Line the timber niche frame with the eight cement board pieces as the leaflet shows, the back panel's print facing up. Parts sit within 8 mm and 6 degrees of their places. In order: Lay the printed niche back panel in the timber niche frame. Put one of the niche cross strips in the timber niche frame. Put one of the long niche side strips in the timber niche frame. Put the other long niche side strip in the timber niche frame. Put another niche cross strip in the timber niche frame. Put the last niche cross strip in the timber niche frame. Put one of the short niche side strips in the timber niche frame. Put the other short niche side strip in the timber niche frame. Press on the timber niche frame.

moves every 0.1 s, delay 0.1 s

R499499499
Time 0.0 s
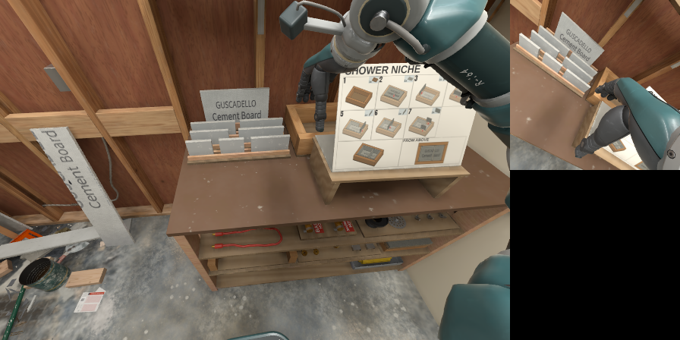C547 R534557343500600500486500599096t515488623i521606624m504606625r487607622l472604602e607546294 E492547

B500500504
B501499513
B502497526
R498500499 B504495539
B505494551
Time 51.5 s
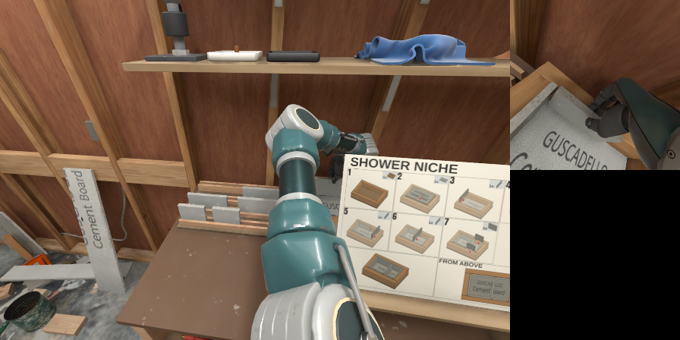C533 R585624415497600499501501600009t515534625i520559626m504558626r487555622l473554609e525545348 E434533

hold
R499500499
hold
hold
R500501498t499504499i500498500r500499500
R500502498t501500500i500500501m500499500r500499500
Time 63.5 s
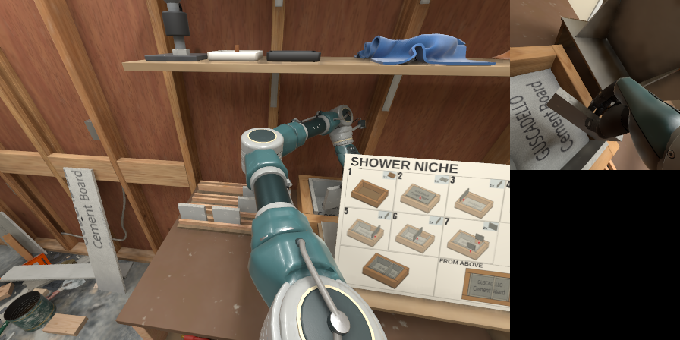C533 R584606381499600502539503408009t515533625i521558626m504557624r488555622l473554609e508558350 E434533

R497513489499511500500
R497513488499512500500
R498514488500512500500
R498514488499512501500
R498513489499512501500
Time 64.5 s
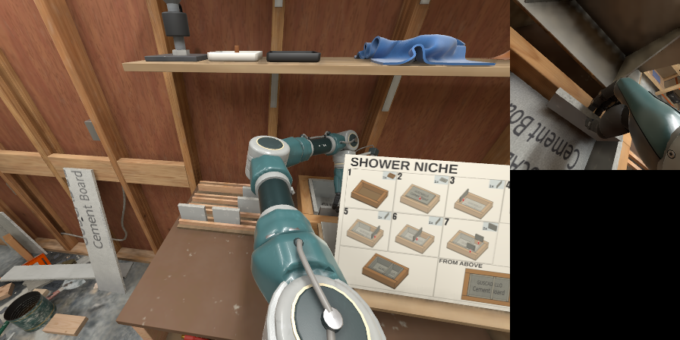C533 R581623370499600500499500400009t515533625i521558626m504557624r488555622l473554609e511563350 E434533

R497505496
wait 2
R500498499
hold
Re503509501
hold
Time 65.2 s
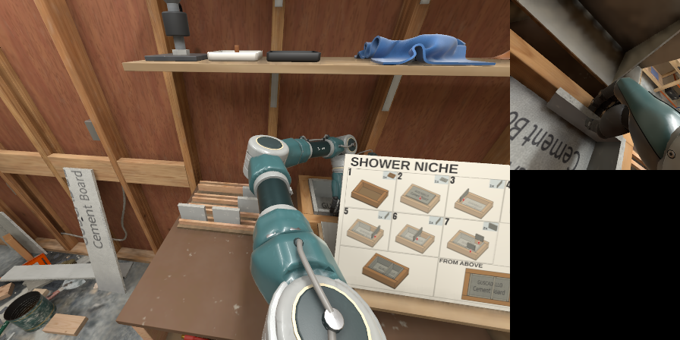C533 R579625369499600500497500400009t515533625i521558626m504557624r488555622l473554609e510562350 E434533

Re503520499
R500499498e502526499
R500500498e504525499
Re504514499
hold
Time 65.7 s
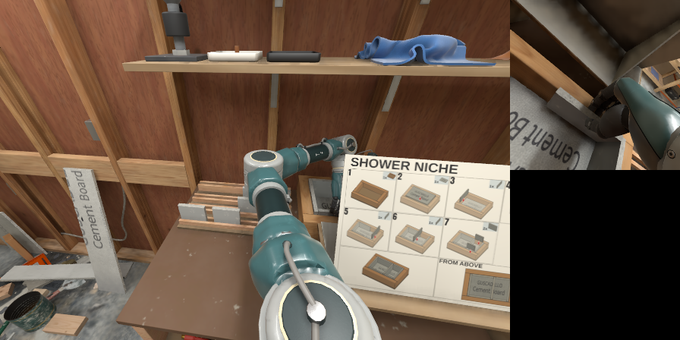C533 R579625369499600500497500400009t515533625i521558626m504557624r488555622l473554609e509573350 E434533

hold
R500500498t500506499i500496499
R500502498t500502500i500499500r500499500e504496501
Rt500499500i500501500m500501500r500501500l500501500e504495501
Ri500502500m500502500r500502500l500502500
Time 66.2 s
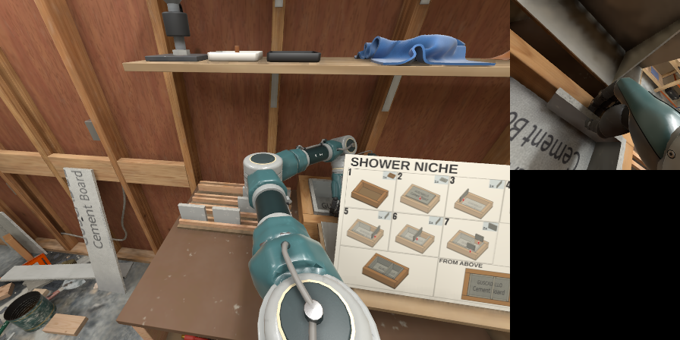C533 R579625369500600500497500400010t515532625i521557626m504557624r488555622l473554609e509573350 E434533

R500500499t500499499i500503500m500503500r500503500l500503500
R500496499t500498499i500504500m500503500r500503500l500503500e505490502
R500485499t500495499i500509500m500506500r500507500l500507500e504480502
R500474499500498500500t500494500i500509500m500507501r500511500l500509500e502475502
R498474499500492500500t500496500i500506500r500508500
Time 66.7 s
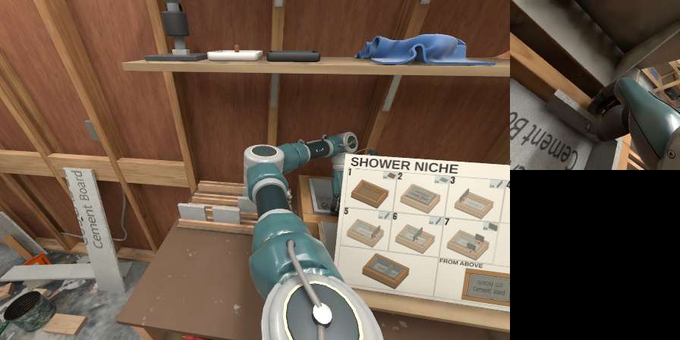C533 R579622369499600500498500400020t515528624i521564625m504563624r488561622l473561609e509568350 E434533

R496480500500485500500t500499500r500505500l500507500e488488498
R494488502500482499500e481492496
R494495502501482498500
R494498502501481498500
R494498502500481497500
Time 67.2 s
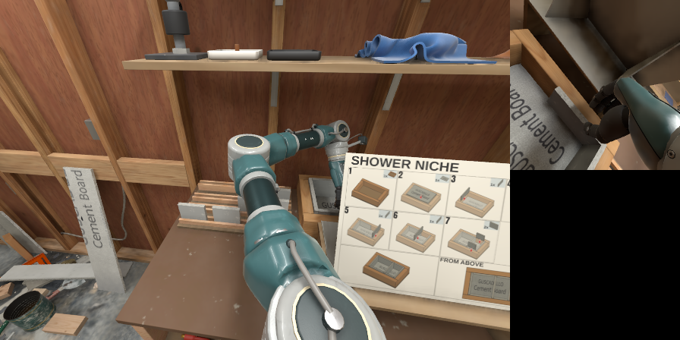C533 R577613371501600501526501403026t515526624i521568625m504567625r488568622l473569609e501561349 E434533

R494499502501482497500e479509495
R493499502501482498500
R493499503501481498500
R493499504501481498500
R492499504501481499500
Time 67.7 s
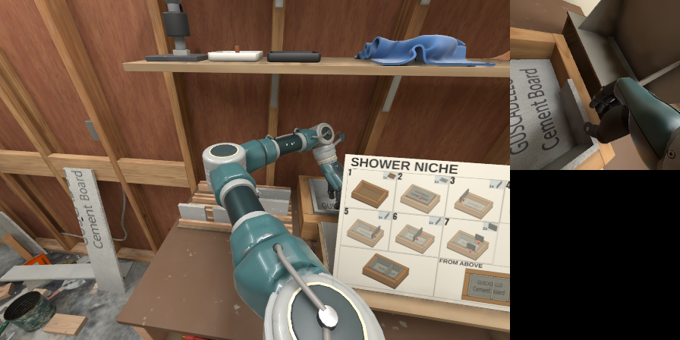C533 R573614373504600503558500419026t515526624i521568625m504567625r488568622l473569609e487565345 E434533

R492499504501482499500
R491499505502482499500
R491499505502481499500e483496491
R490499505501481499500e483494490
R489500505501482499500e484494490
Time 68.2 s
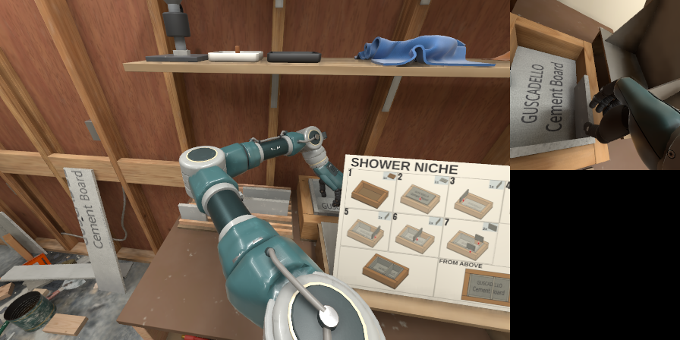C533 R569614376504600507583501444026t515526624i521568625m504567625r488568622l473569609e477564339 E434533

R488500506501482500500
R488499506501481500500
R487500506501481499500
R486500506501482499500
R485500506500482500500
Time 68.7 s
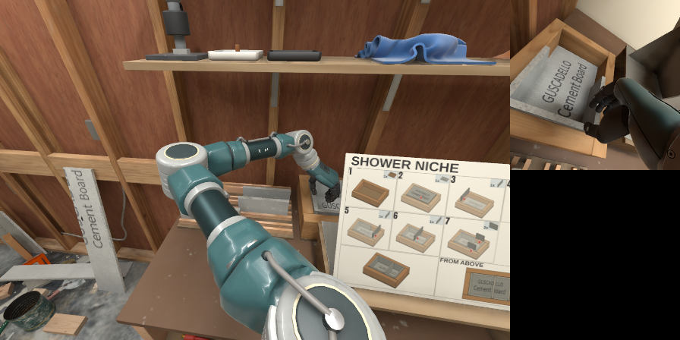C533 R562613381502599510597500477026t515526624i521568625m504567625r488568622l473569609e468559334 E434533

R485500506500481500500e492484492
R484500506500481500500
R483500506500482500500
R482500506500482500500
R481500506500481500500
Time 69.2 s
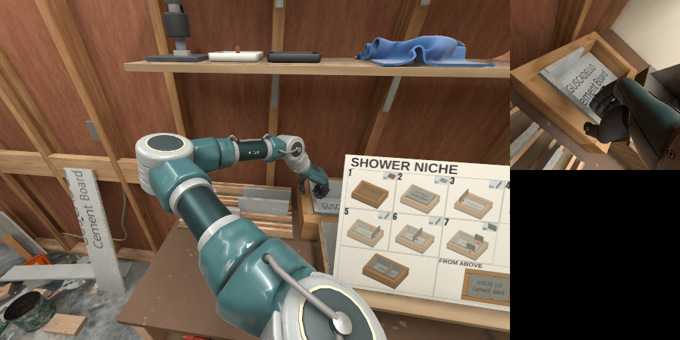C533 R553615385499600510599500512026t515526624i521568625m504567625r488568622l473569609e463552328 E434533

R480500504500481500500
R479500504499482500500e500477492
R479500504499482500500e502477493
R478501504499481500500e502478493
R477501503499481499500e503479493
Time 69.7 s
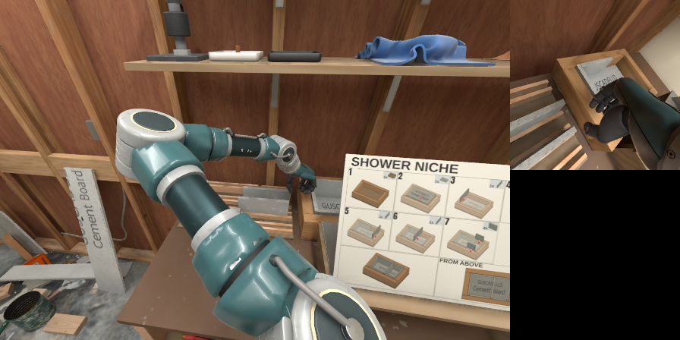C533 R541615388496600507589500545026t515526624i521568625m504567625r488568622l473569609e461540323 E434533

R476501502499481499500
R476501501499482499500
R475501501499482499500
R475501501499481499500
R475501500499481499500
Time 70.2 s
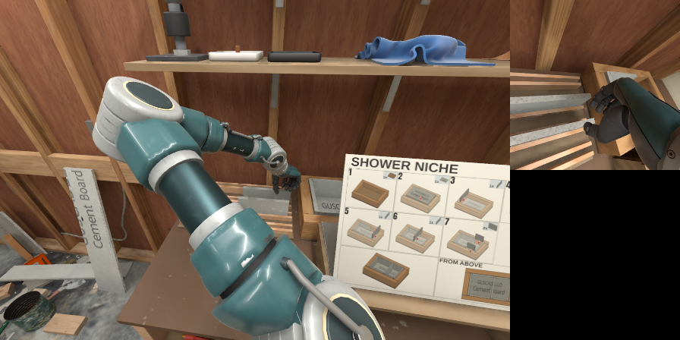C533 R527616390496600503568500573026t515526624i521568625m504567625r488568622l473569609e463528318 E434533

R475501499499481498500
R475501499499482498500e501492495
R478501499499485498500e501494497
R484500499499488499500
R491500499500493499500
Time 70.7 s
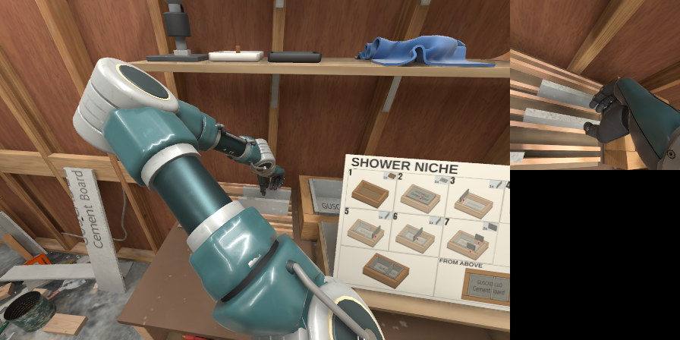C533 R514617390499600500541500591026t515526624i521568625m504567625r488568622l473569609e463523314 E434533

R498500499500498500500
hold
hold
hold
R500499498
Re495509500
